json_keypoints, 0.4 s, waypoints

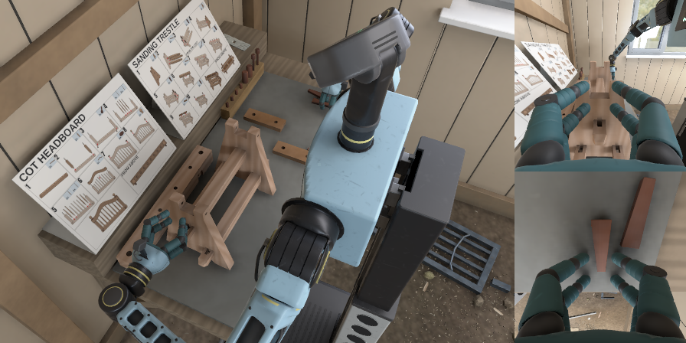R 251 -631 27, 0 0 -100, 0 -100 0, 29, tips 19 -22 131, 19 23 131, -19 23 131, -19 -23 131. L 400 170 277, -3 -100 1, -100 3 0, 29, tips 19 23 131, 19 -22 131, -19 -23 131, -19 23 131. Base. Camera -14 578 1201, 26 -55 -80, -91 -42 0
{"right": {"points": [251.1, -631.1, 146.6, 251.5, -606.6, 26.6, 251.3, -655.9, 26.7], "thumb": [18.5, -22.5, 131.0], "index": [18.6, 23.1, 130.9], "middle": [-18.6, 23.1, 130.9], "ring": [-18.6, -22.8, 130.9]}, "left": {"points": [403.6, 289.7, 275.3, 375.4, 170.5, 276.7, 424.7, 169.1, 276.7], "thumb": [18.6, 23.1, 131.1], "index": [18.6, -22.4, 130.8], "middle": [-18.6, -22.6, 131.1], "ring": [-18.6, 22.5, 131.0]}, "base": [0.0, 0.0, 0.000]}

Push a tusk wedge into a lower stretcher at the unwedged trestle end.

{"right": {"points": [250.9, -631.0, 144.9, 251.1, -612.3, 24.9, 251.0, -650.4, 25.0], "thumb": [18.5, -16.2, 131.0], "index": [18.6, 16.6, 130.9], "middle": [-18.6, 16.8, 130.9], "ring": [-18.6, -16.7, 130.9]}, "left": {"points": [403.8, 289.4, 275.4, 375.3, 170.2, 276.8, 425.1, 168.7, 276.7], "thumb": [18.6, 23.4, 131.1], "index": [18.6, -22.8, 130.9], "middle": [-18.6, -23.0, 131.2], "ring": [-18.6, 23.4, 131.2]}}
